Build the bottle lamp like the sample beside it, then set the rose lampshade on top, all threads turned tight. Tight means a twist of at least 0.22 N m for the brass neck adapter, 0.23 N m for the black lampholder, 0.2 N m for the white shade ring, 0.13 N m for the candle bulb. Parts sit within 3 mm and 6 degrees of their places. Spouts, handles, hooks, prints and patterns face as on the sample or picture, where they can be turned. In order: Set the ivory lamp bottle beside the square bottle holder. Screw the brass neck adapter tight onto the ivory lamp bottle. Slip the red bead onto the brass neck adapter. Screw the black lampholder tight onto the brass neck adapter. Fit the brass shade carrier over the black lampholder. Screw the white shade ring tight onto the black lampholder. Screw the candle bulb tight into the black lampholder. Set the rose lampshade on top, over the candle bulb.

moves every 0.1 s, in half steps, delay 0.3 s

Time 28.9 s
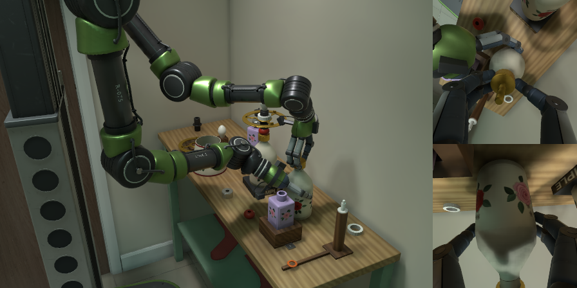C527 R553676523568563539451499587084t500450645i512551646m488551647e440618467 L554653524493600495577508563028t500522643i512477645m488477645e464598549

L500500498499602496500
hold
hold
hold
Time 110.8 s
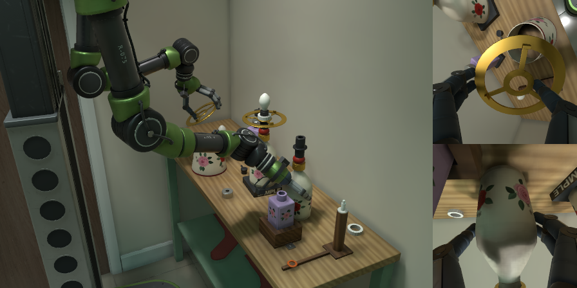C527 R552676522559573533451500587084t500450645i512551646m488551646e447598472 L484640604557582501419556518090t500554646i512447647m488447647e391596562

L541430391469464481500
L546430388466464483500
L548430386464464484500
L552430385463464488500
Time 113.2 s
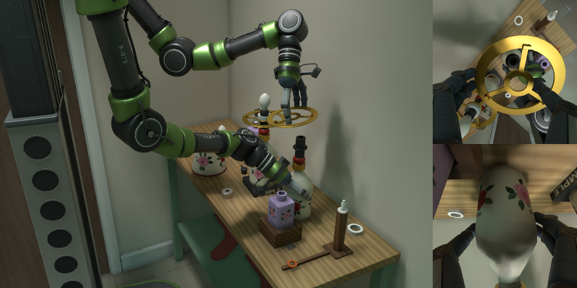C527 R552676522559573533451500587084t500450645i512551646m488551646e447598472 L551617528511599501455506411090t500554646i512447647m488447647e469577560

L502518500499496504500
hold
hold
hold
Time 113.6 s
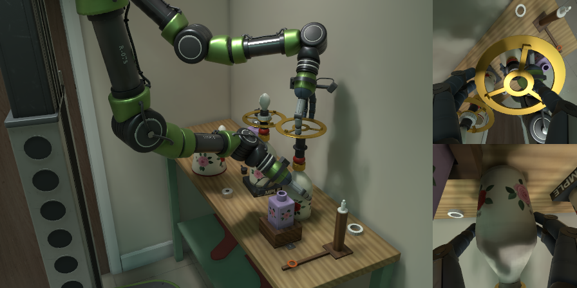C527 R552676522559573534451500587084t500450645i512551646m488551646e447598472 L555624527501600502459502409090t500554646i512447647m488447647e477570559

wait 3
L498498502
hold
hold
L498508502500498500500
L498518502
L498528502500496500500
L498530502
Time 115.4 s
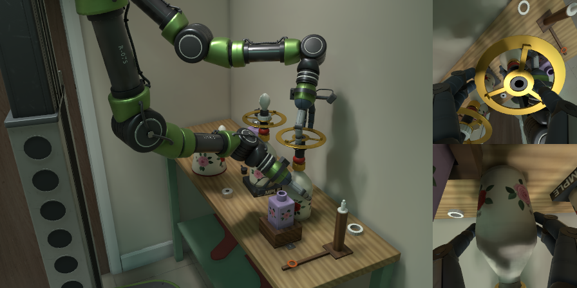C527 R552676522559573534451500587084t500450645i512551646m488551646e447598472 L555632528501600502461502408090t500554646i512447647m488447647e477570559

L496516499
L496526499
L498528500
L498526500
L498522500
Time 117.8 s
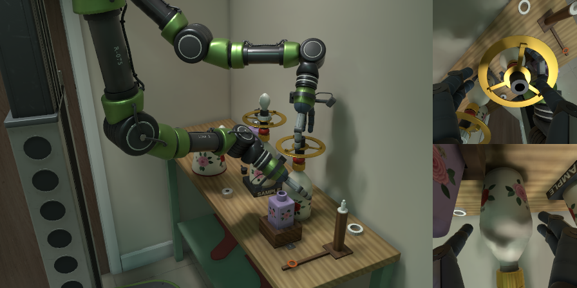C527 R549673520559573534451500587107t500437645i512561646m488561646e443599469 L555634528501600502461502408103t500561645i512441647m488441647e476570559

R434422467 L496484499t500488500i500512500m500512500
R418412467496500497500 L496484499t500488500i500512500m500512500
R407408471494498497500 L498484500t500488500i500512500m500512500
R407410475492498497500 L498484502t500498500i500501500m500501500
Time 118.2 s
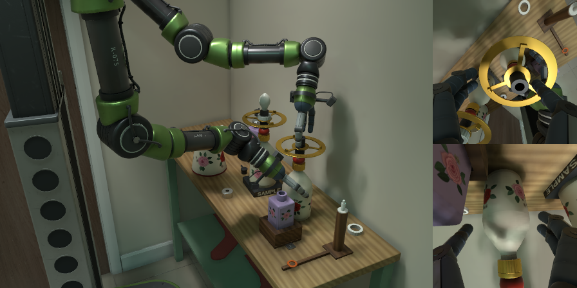C527 R543665517559573534451500587107t500437645i512561646m488561646e435599463 L555632528501600502461502408080t500549645i512452647m488452647e476571559

R414416480494498497500 L498484502t500497500i500500499m500501500
R437426486498498498500 L497484504t500494500i500501500m500501500
R459436492502500500500 L497488504t500492499i500504499m500504499
R481448495506502503500 L497490504t500492499i500506500m500505499
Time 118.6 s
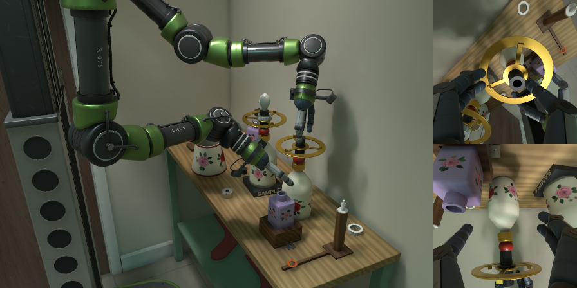C527 R529651512560574532450503587107t500437645i512561646m488561646e424597453 L555630528501600502461502408066t500543646i512459647m488459647e476571559

R494458499508502503500 L500492502t500494499m500505500
R500472502 Lt500494499i500506500m500505500
R500484502 Lt500493500i500506500m500506500
Lt500501501i500500501m500500501
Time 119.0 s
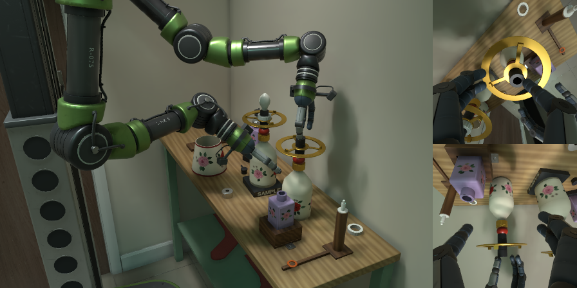C527 R524643511560573533451502587107t500437645i512561646m488561646e421596448 L555629528501600502461502408055t500536645i512463646m488463646e476571559

L496498501m500499500
Lt500505501
Lt500504500i500499500m500499500
hold
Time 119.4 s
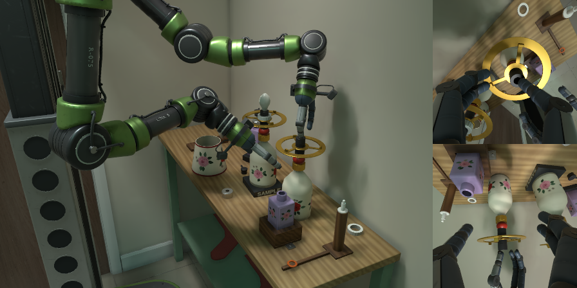C527 R525640511559573534451500587107t500437645i512561646m488561646e420596448 L556628528501600502461502408047t500532645i512467647m488467647e477570559

Lt500501500
B500498500
Lt500499500 B501492500
B503483500
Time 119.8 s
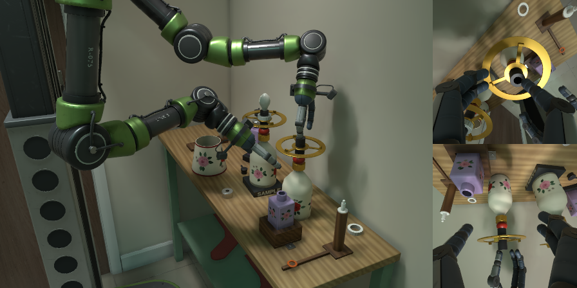C527 R525640511559573534451499587107t500437645i512561646m488561646e420596448 L555628528501600502461502408054t500537645i512466647m488466647e476571559

B505473500
B506464500
B507456500
B509450500
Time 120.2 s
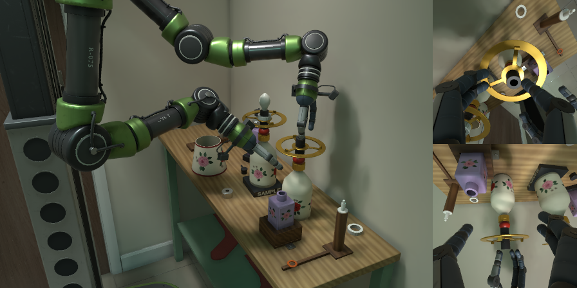C527 R527640507559573533451500587107t500437645i512561646m488561646e423596443 L557628523501600501461502408053t500536645i512466647m488466647e479571554

B510445500
B510441500
B510439501
B511437501
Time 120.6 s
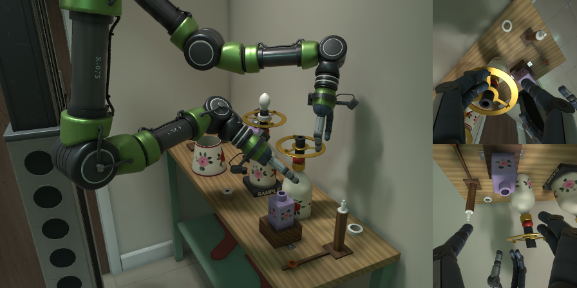C527 R536640487559573534451500587107t500437645i512561646m488561646e432596424 L567628503501600502461502408053t500536645i512466647m488466647e488571534

B511437500
B511437500
B510440500
B510444500
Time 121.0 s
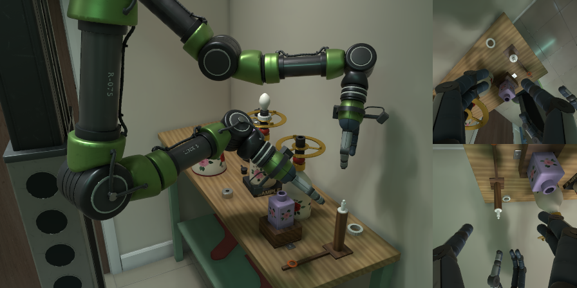C527 R548640459559573534451499587107t500437645i512561646m488561646e443596399 L579628475501600502461502408053t500536645i512466647m488466647e499571510

B509450500
B507457500
B506464500
B505472500
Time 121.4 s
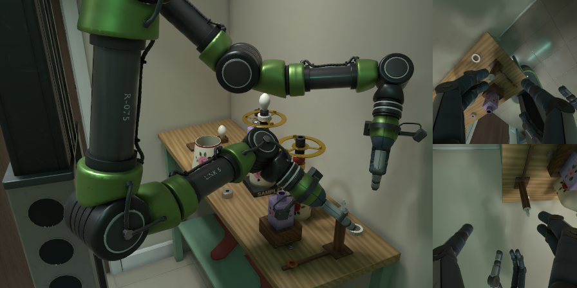C527 R558641437559573534451499587107t500437645i512561646m488561646e453596377 L589628454501600502461503408053t500536645i512466647m488466647e509571488

B503481500
B501491500
hold
hold
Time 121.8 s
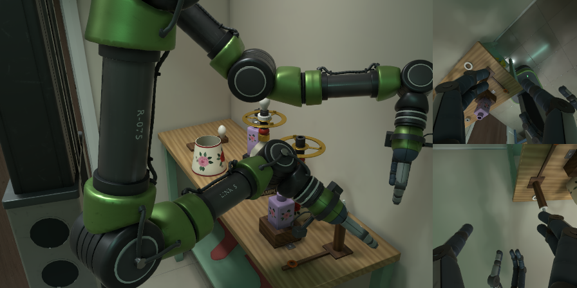C527 R563641427559573534451499587107t500437645i512561646m488561646e458596365 L593628444501600502461503408053t500536645i512466647m488466647e514571476

hold
hold
hold
hold
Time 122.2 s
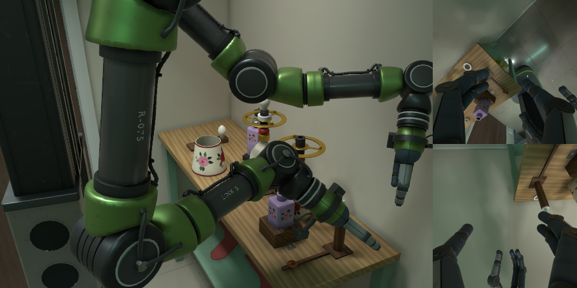C527 R562640428559573534451500587107t500437645i512561646m488561646e458596365 L593628445501600502461502408053t500536645i512466647m488466647e514571476

hold
hold
hold
L498508512500516498500
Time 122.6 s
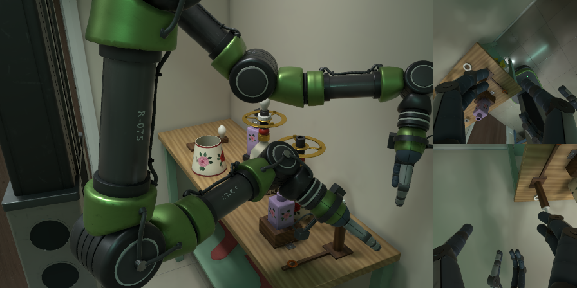C527 R563641427559573534451499587107t500437645i512561646m488561646e458596364 L593628444501600502461502408053t500536645i512466647m488466647e514571475

L499518520501530496500
L500528526501544496500
L499530530501548494500
L499530532501552494500
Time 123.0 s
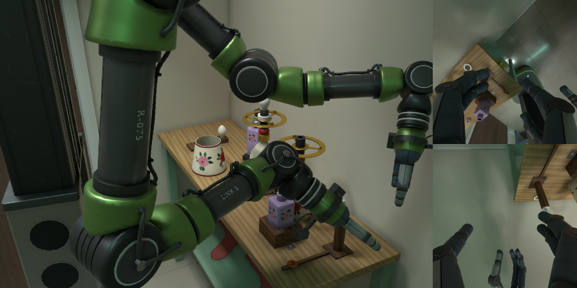C527 R562640428559573534451500587107t500437645i512561646m488561646e458596364 L593630446503600502453503412053t500536645i512466647m488466647e515570476

L497530532501552494500
L497530534503552494500
L497528534503552494500
L497528534503552494500
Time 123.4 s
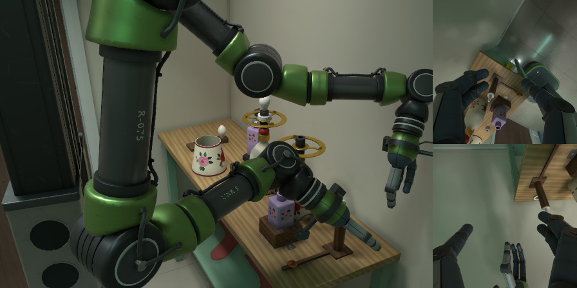C527 R562640428559573534451499587107t500437645i512561646m488561646e458596364 L594635450506600502433505426053t500536645i512466647m488466647e517567477

L497526534505552495500
L497524534505552495500
L497524534505550495500
L494522536505550495500
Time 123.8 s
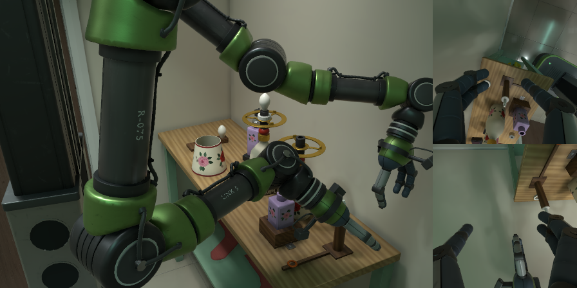C527 R562640428559573534451499587107t500437645i512561646m488561646e458596364 L594640456510600501413509451053t500536645i512466647m488466647e520565477

L494520536505552497500
L494518536507552497500
L494518538507552497500
L494516538507552497500
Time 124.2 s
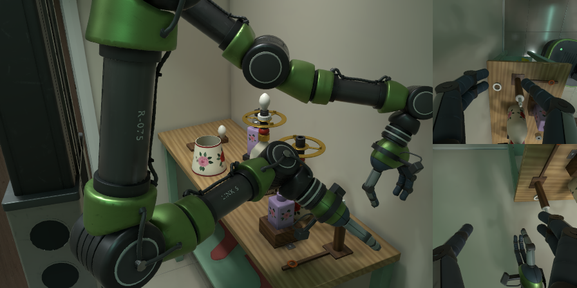C527 R562640428559573534451499587107t500437645i512561646m488561646e458596364 L594643461512599500404512473053t500536645i512466647m488466647e521563477

L494514540507552497500
L495510542506552499500
L495506544506552499500
L495504546506550501500
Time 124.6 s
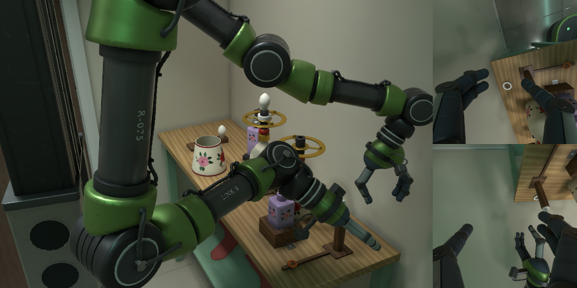C527 R562640428559573534451499587107t500437645i512561646m488561646e458596364 L594646466514599500401514502053t500536645i512466647m488466647e521563478

L495502546506550501500
L495500548506550501500
L494496550506552501500
L492490551506552501500
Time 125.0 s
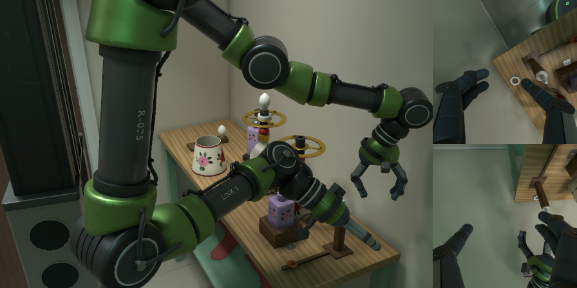C527 R562640428559573534451499587107t500437645i512561646m488561646e458596364 L593648474514599499406513533053t500536645i512466647m488466647e520564479

L490486551506552503500
L488480553506552503500
L487476557505552505500
L488466561505552507500
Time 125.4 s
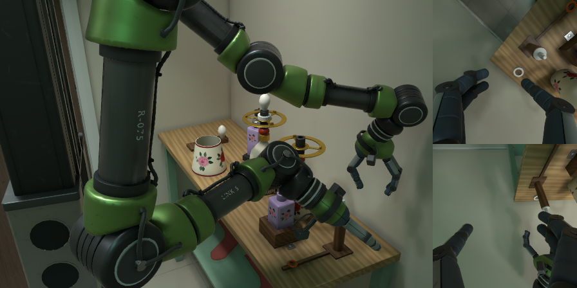C527 R562640428559573534451499587107t500437645i512561646m488561646e458596364 L593647481513599498418512555053t500536645i512466647m488466647e517569481

L490458563503550507500
L496452566501550508500
L498458566500546510500
L500478553501540508500
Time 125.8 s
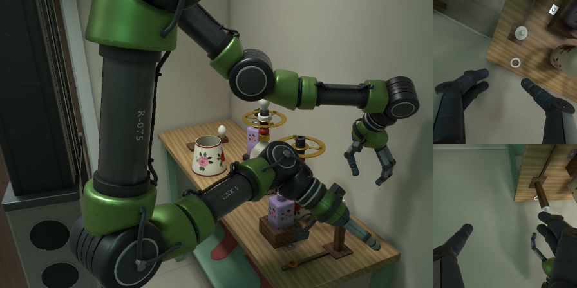C527 R562640428559573534451499587107t500437645i512561646m488561646e458596364 L592642490509600497436508576053t500536645i512466647m488466647e512573484

L501502535501530506500
L499512518499520504500
hold
hold
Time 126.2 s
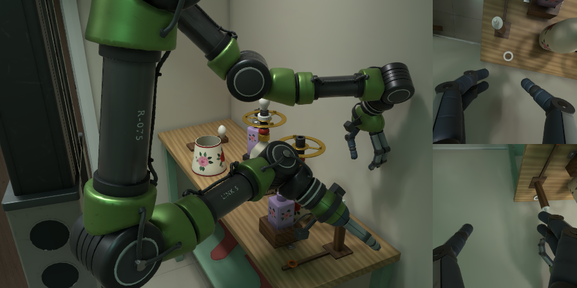C527 R562640428559573534451500587107t500437645i512561646m488561646e458596364 L592638499503600495455506589053t500536645i512466647m488466647e511574487

hold
hold
R498500500 L498500500
R498506500e502508502 L498506500e502504500
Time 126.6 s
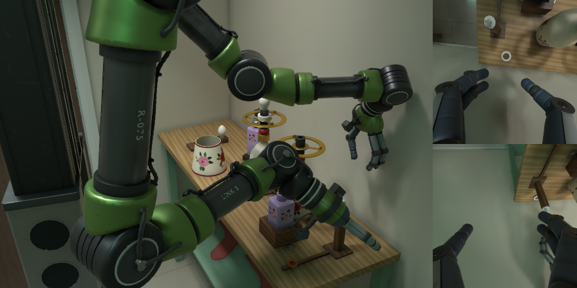C527 R562640428559573534451500587107t500437645i512561646m488561646e458596364 L592639500502600495459505591053t500536645i512466647m488466647e512574488

R498516500e502518502 L498516500e502516500
R498532500e502534502 L498530500e502532500
R498546500e502546502 L498546500e502544500
R498560500e502554502 L498560500e502552500
R498566500e502558502 L498566500e502554500
R498566500e502558502 L498566500e502556500
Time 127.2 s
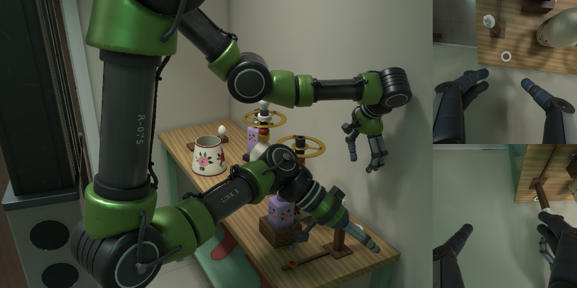C527 R562644428559573534451500587107t500437645i512561646m488561646e458600364 L592643500502600495459506591053t500536645i512466647m488466647e512578488

R498562500e502558502 L498562500e502556500
R498556502e502558502 L498556500e502556500
R498554502e502558502 L498554500e502556500
R498554502e502558502 L498554500e502556500
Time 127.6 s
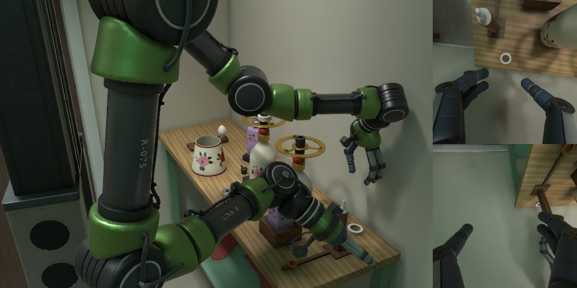C527 R562654428559573534451500587107t500437645i512561646m488561646e458609365 L592653500502600495459505591053t500536645i512466647m488466647e512587488

R498556500e502558502 L498556500e502556500
R498556500e502558502 L498556500e502556500
R498558500e502558502 L498556500e502556500
R498558500e502558502 L498556502e502556500
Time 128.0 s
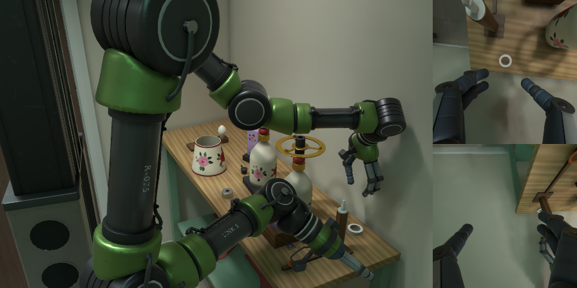C527 R562663428559573534451500587107t500437645i512561646m488561646e458618365 L592662500502600495459505591053t500536645i512466647m488466647e512596488

R498556500e502558502 L498554502e502556500
R498556500e502558502 L498556502e502556500
R498554500e502558502 L498554500e502556500
R498548500e500558502 L498548500e500558500
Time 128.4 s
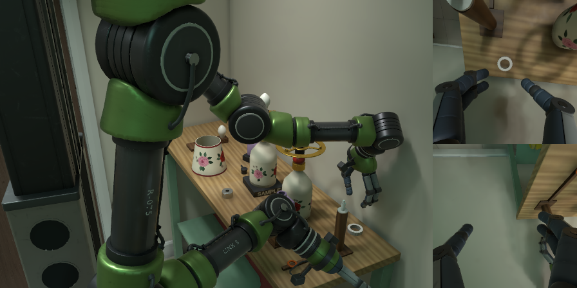C527 R562672428559573534451500587107t500437645i512561646m488561646e458627365 L592671500502600495459506591053t500536645i512466647m488466647e512605488

R498534500e500550502 L498534500e500550500
R498520500 L498520500
hold
hold
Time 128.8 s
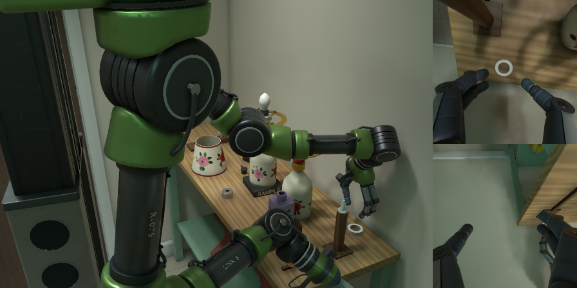C527 R562681428559573534451500587107t500437645i512561646m488561646e458636364 L592680500502600495459506591053t500536645i512466647m488466647e512614488

hold
L498520498
L501540496
L501558494
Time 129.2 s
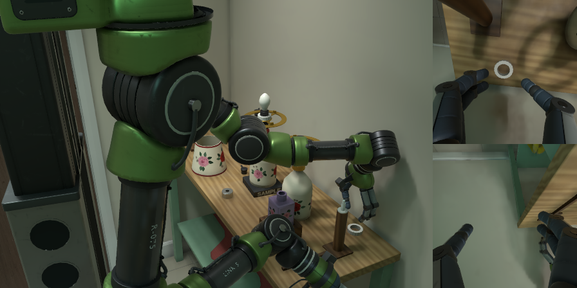C527 R562682428559573534451500587107t500437645i512561646m488561646e458638364 L592681500502600495459505591053t500536645i512466647m488466647e512616488

L501564496
L501560496
L500548498
L500528498
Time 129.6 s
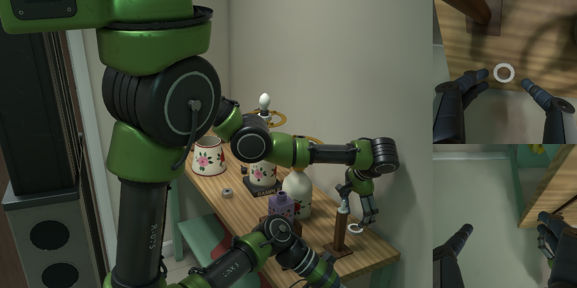C527 R562683428559573534451500587107t500437645i512561646m488561646e458638364 L592690499502600495459505591053t500536645i512466647m488466647e514614487

L498514500502500498500
L498504500
hold
hold
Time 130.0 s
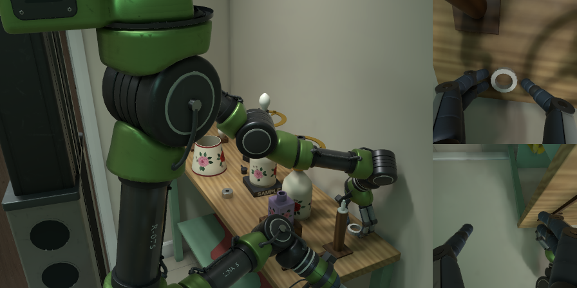C527 R562683428559573534451500587107t500437645i512561646m488561646e458638364 L593695499502600495459505591053t500536645i512466647m488466647e516611487

L498504500498500500500t500496500i500505500m500504500
Lt500490500m500505500
L496506499t500495500i500506500m500505500
Lt500495500i500506500m500505500
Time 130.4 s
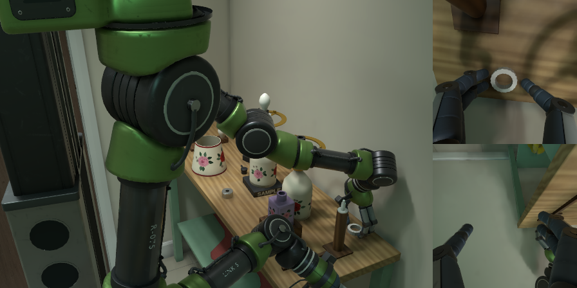C527 R562683428559573534451500587107t500437645i512561646m488561646e458638365 L593695499502600496459504591052t500535645i512466647m488466647e517611487

Lt500495500i500505500m500505500
L496504497m500505500
L496498497m500503500
L496490497t500499500m500501500
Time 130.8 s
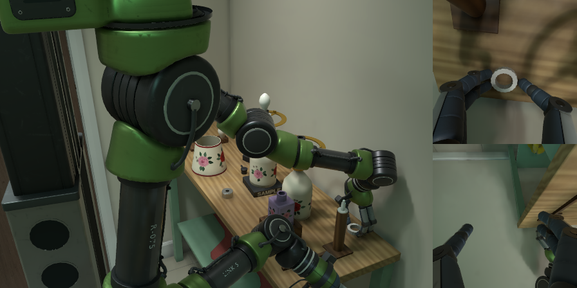C527 R562683428559573534451500587107t500437645i512561646m488561646e458638365 L593695499502600496458504591041t500531645i512473647m488472647e517611487

Lt500491498i500509498m500508498
Lt500482494i500516495m500515495
Lt500480493i500517494m500516495
Lt500481494i500516495
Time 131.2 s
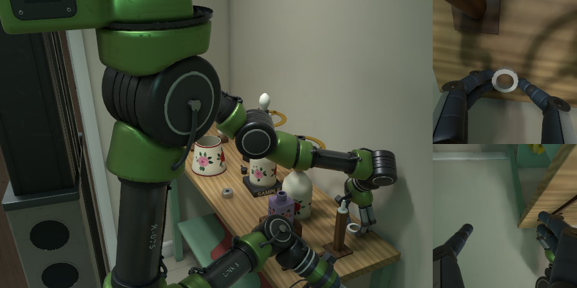C527 R562683428559573534451500587107t500437645i512561646m488561646e458638365 L593694499502600496459505591038t500529645i512475647m488474647e516612487

Lt500484496i500514496m500513497
Lt500485496
Lt500486496i500513496m500512497
Lt500486496i500512497
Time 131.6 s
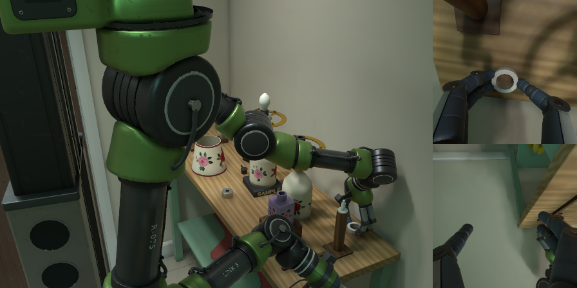C527 R562683428559573534451500587107t500437645i512561646m488561646e458638364 L592694499502600495459505591035t500527645i512476647m488475646e515613487

Lt500487497m500511497
Li500511497
Lt500488497m500510497
hold
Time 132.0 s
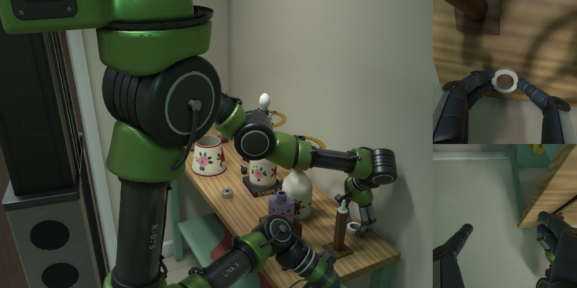C527 R562683428559573534451500587107t500437645i512561646m488561646e458638364 L592694499502600495459505591035t500528645i512476647m488475646e515613487

hold
R500496500 L498494500t500488497
R500488500e502490502 L498486500e502488500
R498474500e502476502 L498472500e502474500
R498458500e502460502 L498458500e502458500
R498444500e500450502 L496444499e500450500
R498434500e502446502 L496432499e498448500
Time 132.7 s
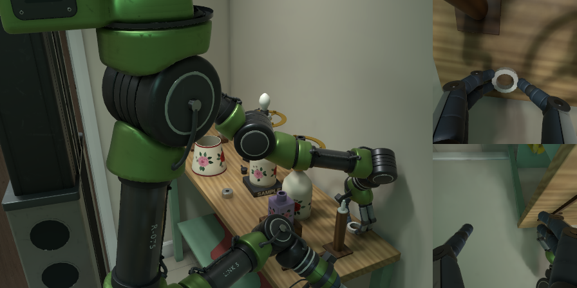C527 R563681428559573534451500587107t500437645i512561646m488561646e458637365 L592692499502600495459505591035t500528645i512476647m488476646e515612487

R498434500e502444502 L498434500e498446500
R498438500e502446502 L498436500e500444500
R498444500e502446502 L498444502e504442501
R498444500e502446502 L498444502e502442500
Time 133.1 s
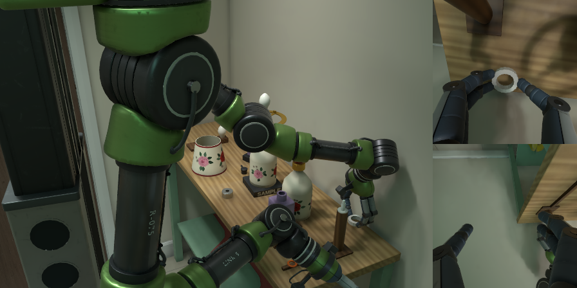C527 R562672428559573534451500587107t500437645i512561646m488561646e458629364 L592683499503600495459505591035t500528645i512476647m488476646e514604487

R498446500e502446502 L498446502e504442501
R498444500e502446502 L498444500e502442500
R498444502e502446502 L498444500e502442500
R498444502e502446502 L498442500e502442500
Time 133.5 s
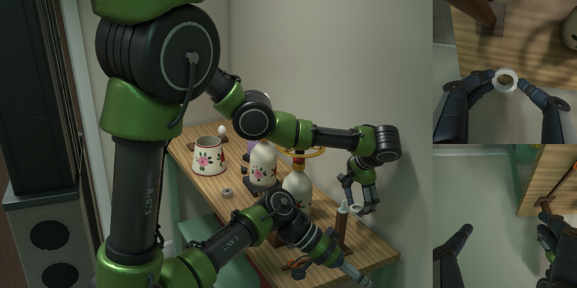C527 R562664428559573534451499587107t500437645i512561646m488561646e458620364 L592675499502600495459505591035t500528645i512476647m488476646e514596487

R498444502e502446502 L498444500e502442500
R498446500e502446502 L498446500e502442500
R498448500e502446502 L496446499e502442500
R498446500e502444502 L496444499e502442500
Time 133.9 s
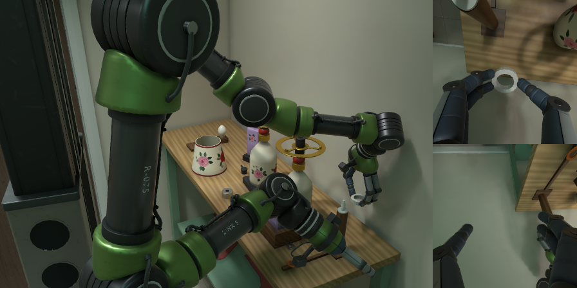C527 R562654428559573534451500587107t500437645i512561646m488561646e458611364 L592665499502600495459505591035t500528645i512476647m488476646e514587487

R498446500e502444502 L496444499e504440501
R498450500e502444502 L498450500e506436501
R498464500e502452502 L498464500e508444499
R498478500 L498478502e508462501
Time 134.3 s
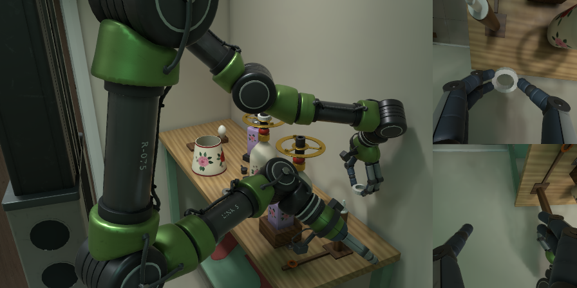C527 R562647428559573534451500587107t500437645i512561646m488561646e458603364 L592658499502600495459505591035t500528645i512476647m488476646e514578487

hold
hold
hold
hold
